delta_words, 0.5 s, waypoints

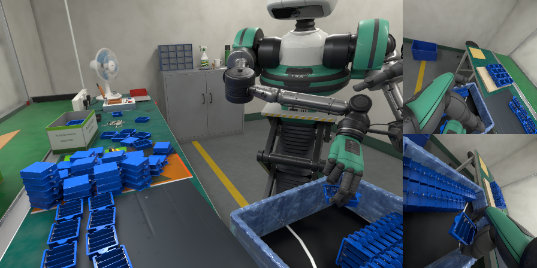R 312 360 523, -33 94 6, -27 -3 -96, 55, tips 15 12 124, 23 82 125, 6 83 125, -10 42 56, -22 42 51. L 334 112 452, -84 53 -9, -25 -23 94, 96, tips 15 12 123, 21 -106 124, 4 -106 125, -13 -107 122, -28 -104 102. Camera 1171, -1 35 94, 100 4 0

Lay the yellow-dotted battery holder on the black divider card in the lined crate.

R left 1 down 64 away 2 tipaway 0 close 15t500514498i500494499m500491498r500500500l501500501 L right 0
